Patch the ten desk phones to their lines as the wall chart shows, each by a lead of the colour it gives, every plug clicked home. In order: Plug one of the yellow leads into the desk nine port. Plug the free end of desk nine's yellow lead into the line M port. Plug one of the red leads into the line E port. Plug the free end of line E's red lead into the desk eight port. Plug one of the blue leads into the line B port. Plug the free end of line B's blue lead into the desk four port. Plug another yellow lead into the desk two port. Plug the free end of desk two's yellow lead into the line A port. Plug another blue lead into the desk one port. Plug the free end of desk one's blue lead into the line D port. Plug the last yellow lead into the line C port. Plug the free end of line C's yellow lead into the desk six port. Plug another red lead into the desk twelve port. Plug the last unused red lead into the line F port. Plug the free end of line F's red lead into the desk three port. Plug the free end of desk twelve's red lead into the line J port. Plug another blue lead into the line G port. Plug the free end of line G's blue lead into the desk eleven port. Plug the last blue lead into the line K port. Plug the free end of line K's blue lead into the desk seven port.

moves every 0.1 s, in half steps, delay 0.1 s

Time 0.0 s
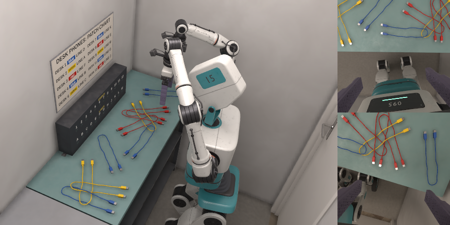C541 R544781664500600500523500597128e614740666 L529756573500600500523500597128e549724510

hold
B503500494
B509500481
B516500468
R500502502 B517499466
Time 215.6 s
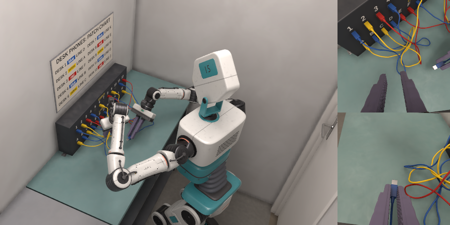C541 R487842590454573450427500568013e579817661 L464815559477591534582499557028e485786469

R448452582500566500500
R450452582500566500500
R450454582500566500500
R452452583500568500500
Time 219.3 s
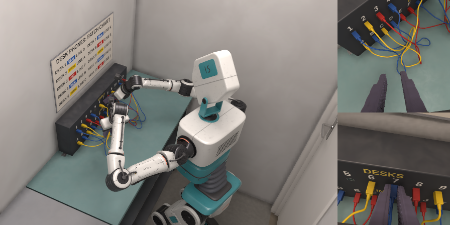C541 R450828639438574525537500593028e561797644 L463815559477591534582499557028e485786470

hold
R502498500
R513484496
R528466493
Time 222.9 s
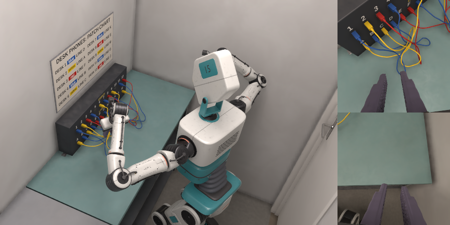C541 R584814685465591521552500585028e670794671 L464815559477591534582500557028e485786469

hold
hold
hold
hold
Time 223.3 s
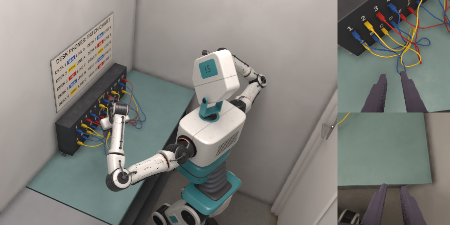C541 R584814685465591521552500585028e670794671 L464815559477591534582500557028e485786469

done
